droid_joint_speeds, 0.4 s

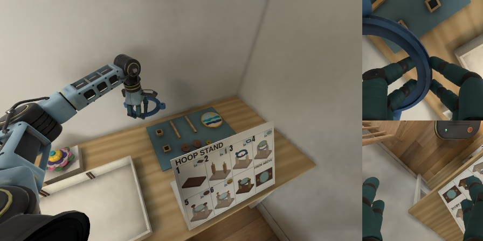R joints -31 83 61 131 -74 116 129, 308 -361 370, 0 0 -100, 0 100 0, 112, tips 19 -66 131, 19 66 131, -19 66 131, -19 -66 131. L joints 65 56 -59 83 -105 98 -148, 526 363 219, 0 0 -100, -98 -18 0, 12, tips 19 14 130, 19 -15 131, -19 -14 131, -19 15 130. Torso joints 780. Base. Head 20 46. Camera 131 26 681, 65 24 -72, 34 -94 0

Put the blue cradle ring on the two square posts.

[0.00, -0.01, 0.00, 0.00, 0.00, 0.01, 0.00, 0.00, 0.000, 0.000, 0.000, 0.000, 0.000, 0.000, 0.000, 0.000, 0.000, 0.000, 0.000, 0.000, 0.00, 0.01, 0.00, 0.01, 0.00, 0.00, 0.01, 1.00, 0.000, 0.000, 0.000, 0.000, 0.000, 0.000, 0.000, 0.003, -0.003, 0.000, 0.000, 0.000, 0.000, -0.200, 0.143, 0.326, 0.00, 0.00]
